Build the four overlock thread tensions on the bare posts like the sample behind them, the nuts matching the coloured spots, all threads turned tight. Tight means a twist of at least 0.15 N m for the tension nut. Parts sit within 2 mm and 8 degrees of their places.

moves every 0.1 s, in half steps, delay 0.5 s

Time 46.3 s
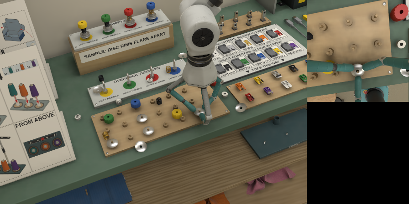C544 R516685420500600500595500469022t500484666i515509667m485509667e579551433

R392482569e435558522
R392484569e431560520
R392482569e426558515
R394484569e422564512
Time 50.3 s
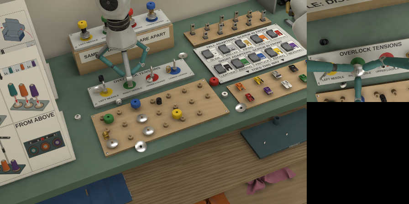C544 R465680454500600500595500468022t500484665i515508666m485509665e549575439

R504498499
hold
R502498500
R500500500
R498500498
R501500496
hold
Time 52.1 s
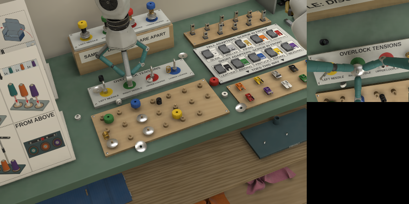C544 R465679454500600500595500469022t500484665i515509666m484509666e549575439

hold
hold
hold
R504498499
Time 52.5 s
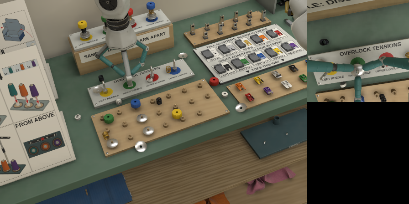C544 R465679454500600500595500469022t500484665i515509666m484509666e549575439

R504498501
R502500500
R500500500
R498500498
R501502496
R503502494
R504502497
R506502499
R504502501t500501500i498499499m503498499
R502500498
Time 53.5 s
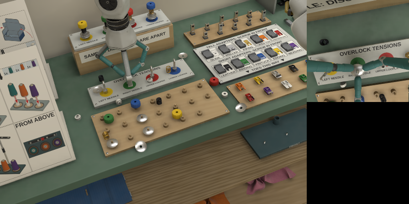C544 R465679454500600500595500469022t500484665i515509666m484509666e549575439

R500504498
R500508498t500501500
R500510498
R502512498
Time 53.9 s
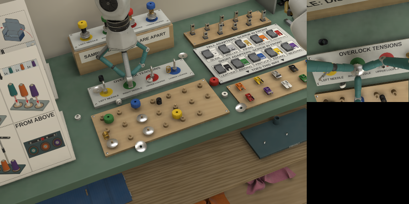C544 R466680454500600500595500469022t500484666i515509667m484509667e549575439

R502512498
R502512498
R502510498
R502510498
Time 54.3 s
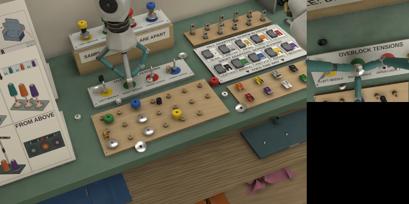C544 R465681454500600500595500469022t500484666i515509667m484509667e548575439

R502508498
hold
R502500498
hold
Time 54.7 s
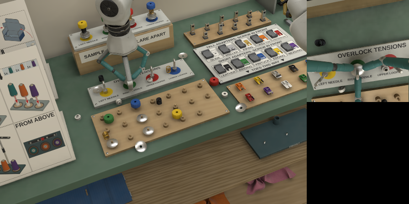C544 R465684454500600500595500469022t500484666i515509667m485509667e548576439

hold
Rt500499500m502499499
Rt500496501i502501500m499500500
Rt500492501i505503500m495503500
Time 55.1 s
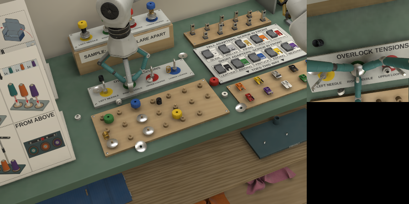C544 R465686454500600500595500469022t500484666i515509667m485509667e547577438

Rt500492502i507504501m493504501
Rt500495501
hold
R502494498
R502490498
R496474498
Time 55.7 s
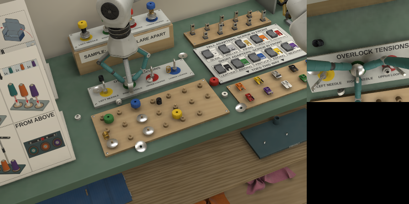C544 R465686454500600500595500469031t500477667i519510667m482511667e547577438

R485450494
R463436491
R435442486500502500500
R414466481
R402496478
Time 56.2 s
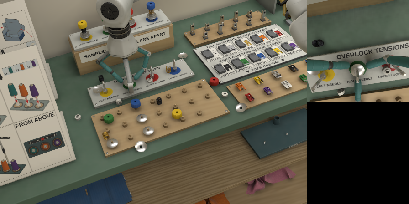C544 R465686454500600500595500469039t500474668i522513668m478513668e547577438

R410522481
R434544484
R461546489
R485530494
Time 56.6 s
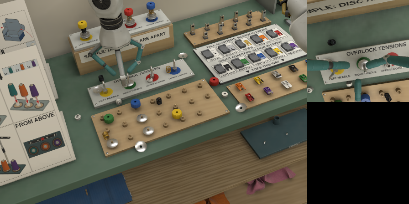C544 R460677453500600500595500468039t500474668i522513668m478513668e545578438

hold
hold
hold
hold
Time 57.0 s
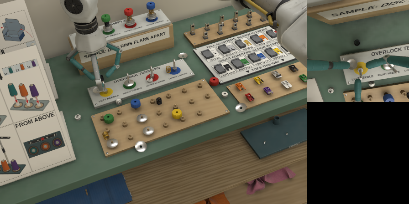C544 R444679450501600500595499468039t500474668i522513668m478513668e532590434

hold
hold
hold
hold
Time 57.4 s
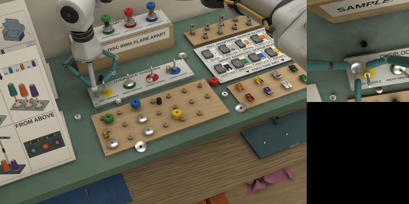C544 R442684450500600500595500468039t500474668i522513668m478513668e529593433

hold
R502498496
R502502496
R502506496
R502510498
R502512498
R502510498
R502506498
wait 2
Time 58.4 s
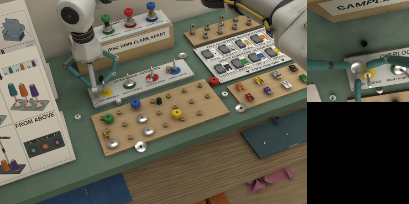C544 R442684449500600500595500468039t500474668i522513668m478513668e529593433

hold
Rt500503500i497499500m503498500
Rt500505500i495498500m505497500
Rt500505500
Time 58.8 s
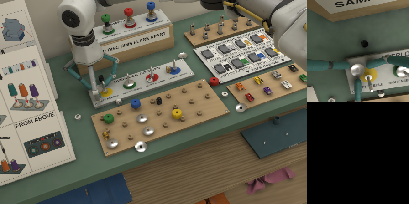C544 R442687449500600500595500468039t500474668i522513668m478513668e528593433

Rt500505500i496497500m505497500
Rt500505500i496497500m505497500
Rt500505500i496497500
Rt500501499i498499499m502499499
Rt500503498i495498497m505497497
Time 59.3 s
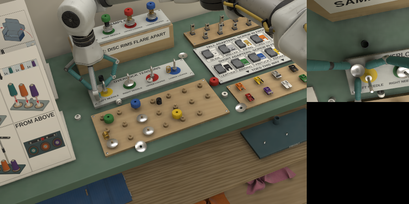C544 R442687449500600500595500468033t500477668i520512668m480511668e528594433

Rt500502498
hold
hold
R502494498
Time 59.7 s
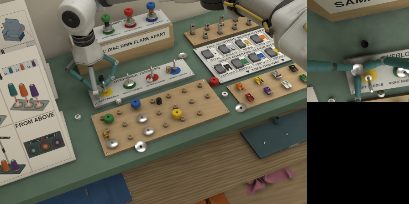C544 R442686449500600500595500468023t500483668i516509668m484509668e528593433

R502484498
R504460499t500502499i497498498m503499498
R508432499
R520416501
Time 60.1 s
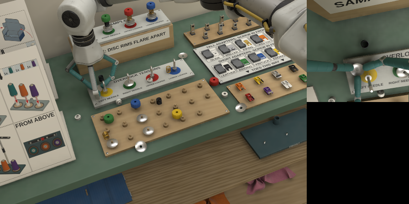C544 R442687449500600500595500468022t500483666i515509667m485508667e528594433

R538416503
R561434510
R581458514
R595478516
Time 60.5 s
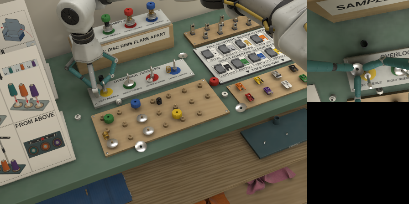C544 R442683449500600500595500468022t500483667i515509667m485508667e529593433

R597494516e575444513
R579512512
R554528507
R530528504
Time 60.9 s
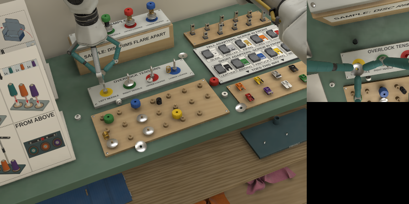C544 R448671451500600501595500468022t500483667i515509667m485509667e536586436

hold
hold
hold
hold
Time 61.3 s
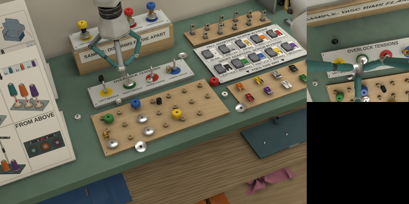C544 R463671453500600501595500468022t500483667i515509667m485509667e549575439

hold
R502500496
R503502494
R503506492
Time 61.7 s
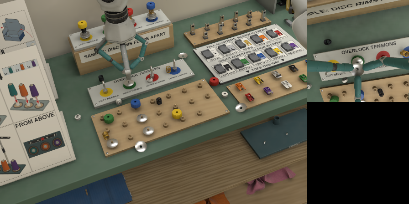C544 R465674454500600500595500468022t500483667i515509667m485509667e550574439

R503510494
R502512496
R502512498
R502508498
R504504499
hold
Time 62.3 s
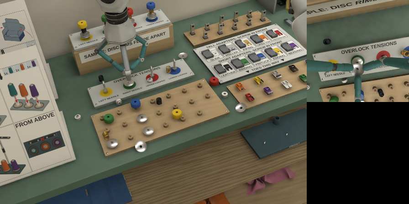C544 R466675454500600500595500468022t500483667i515509667m485509667e550574439

hold
R500498498
hold
R501498496
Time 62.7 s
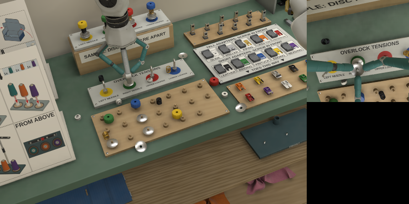C544 R466677453500600500595500468022t500483667i515509667m485509667e550575439

hold
R502498496
R502500496
R502504498
R502508498
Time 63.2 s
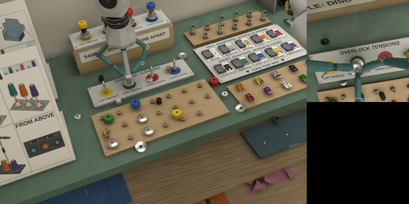C544 R466678453500600500595500468022t500483667i515509667m485509667e550575439

R502510498t500501499i498499499
R502512498
R502512498
R502512498
R502510498
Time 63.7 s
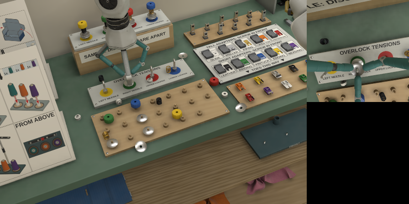C544 R466679453500600500595500468022t500483667i515509667m485509667e549575439

R502510498
R502510498i497498499
hold
hold
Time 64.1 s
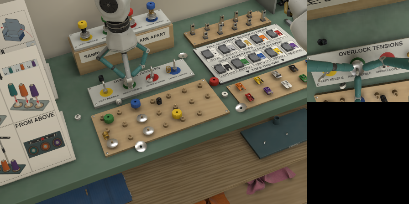C544 R466681453500600500595500468022t500483666i515509667m485509667e549576439

hold
hold
hold
hold
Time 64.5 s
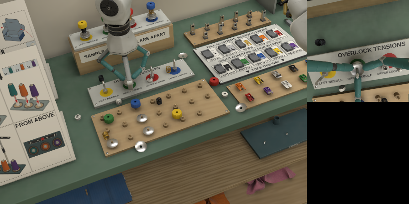C544 R466684453500600500595500468022t500483666i515509667m485509667e548576439

Rt500502500
Rt500501500i499499499m502499499
Rt500496500i503501500m497502500
Rt500492501i506503501m493504501
Rt500491501i507504501m493504501
Rt500495501
hold
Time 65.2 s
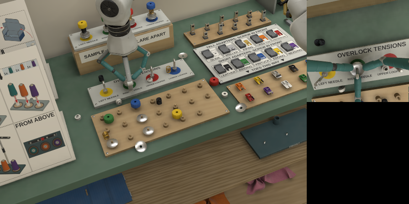C544 R466684453500600500595500468022t500483666i515509667m485509667e548576439

R502494496
R502488496
R499484476500496500500
R495480445500492500500
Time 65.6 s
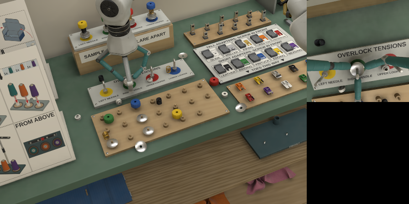C544 R466684454500600500595500468035t500476667i521512667m479512667e548576439

R489484412500488500500
R486490391500486500500
R485496379500484500500
R485500377498484500500
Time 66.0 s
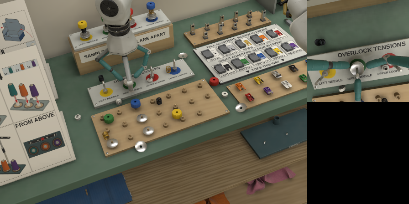C544 R466683453500600500595500468039t500474668i523513668m478513667e548576439

R485500377498484500500
R485500377500484500500
R483500377500484500500
R483498377500484500500
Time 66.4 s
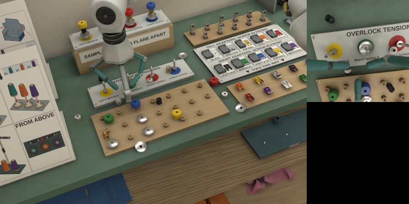C544 R463681439500600500597500475039t500474668i523513668m478513667e548576438

R486500387498484500500
R488502402498486500500
R492504433
R497502463500496500500
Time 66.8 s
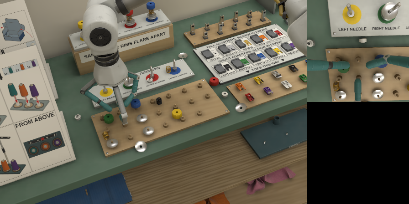C544 R461682418500600500599500484039t500474668i523513668m478513667e544579438

hold
hold
hold
hold
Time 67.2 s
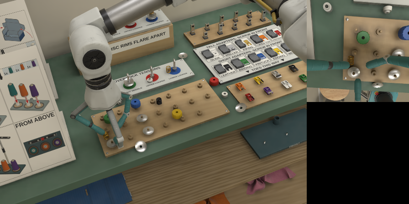C544 R458682400500600500600500493039t500474668i523513668m478513667e537586436

R504500499
R504502499
R504506499
R502508498
R502512498
R502512498
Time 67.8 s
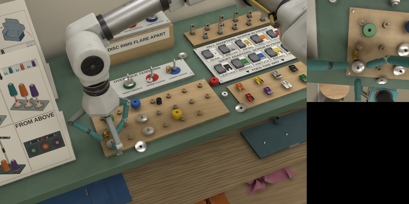C544 R457683397501600500600499494039t500474668i523513668m478513667e535588435

R502512498
R502508498
hold
hold
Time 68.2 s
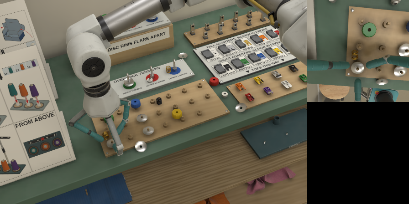C544 R458684397500600500600499494039t500474668i523513668m478513667e535588435

hold
Rt500504500i497498500m503498500
Rt500505500i495498500m504498500
Rt500505500i495498500m504498500
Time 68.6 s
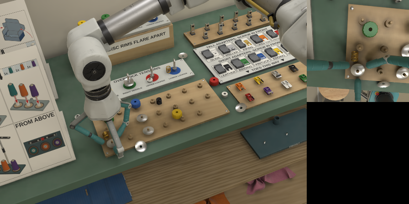C544 R458686397501600500600499494039t500474668i523513668m478513667e534589435

Rt500505500i496498500m504498500
Rt500505500i496497500m504498500
Rt500505500i496497500m504497500
Rt500501499i498499499m502499499
Rt500503497i495497497m505497497
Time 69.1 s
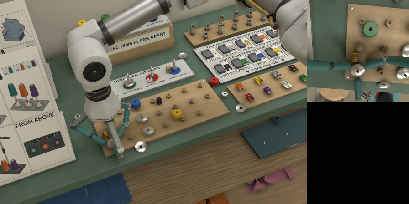C544 R458687397501600500600499494033t500477668i520511668m480511667e534589435

hold
hold
R502494498m504498498
R502478498
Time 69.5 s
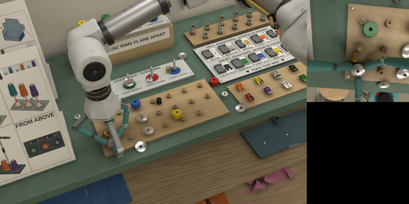C544 R458687397500600500600500494024t500482668i516509668m484510668e534589435

R501460506
R495452536
R489458571
R481468600
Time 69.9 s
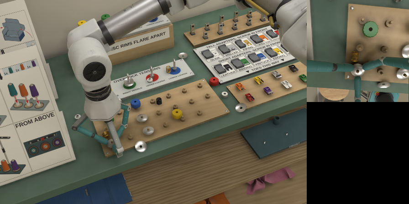C544 R458687397500600500600500494022t500484666i516509667m484509667e534589435

R479476618
R478478626
R479480630
R479482630
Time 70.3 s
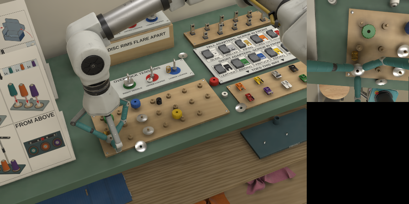C544 R457682399500600500600500494022t500484666i516509667m484509667e535587436

R480484626502500502500
R482486613
R484490593
R491494555
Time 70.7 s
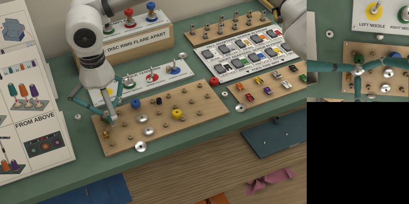C544 R453678417501600499600499494022t500484666i516509667m484509667e538584437

R497496526
hold
hold
hold
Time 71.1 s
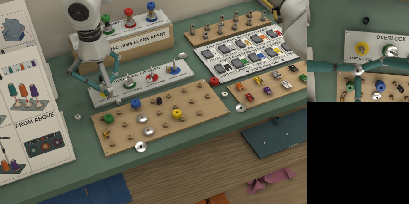C544 R449675440500600499600500494022t500484666i516509667m484509667e538584436

hold
R502500496
R502504496
R502508496
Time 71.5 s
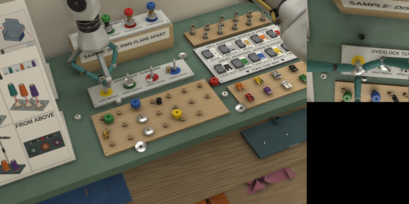C544 R448675447500600500600500494022t500484666i516509667m484509667e536586436

R502510496
R504512499
R502512498
R502510498
R502508498
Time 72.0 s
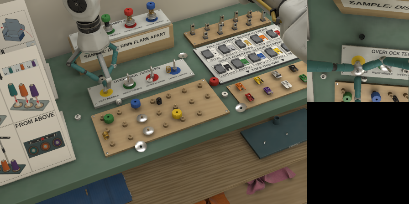C544 R448676447500600500600500494022t500484666i516509667m484509667e536586436

hold
hold
hold
R500498498
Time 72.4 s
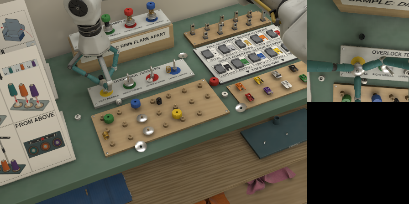C544 R448678447500600500600500494022t500484666i516509667m484509667e536586436

hold
R501500496
R503500494
hold
R502504498
R502506498
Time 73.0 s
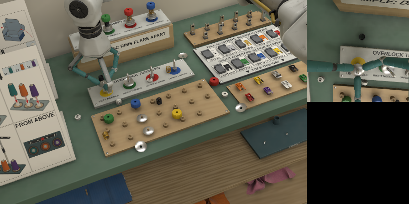C544 R448679447500600500600500494022t500484666i516509667m484509667e536587436

R502508498
R502510498
R502510498
R502512498
R502512498
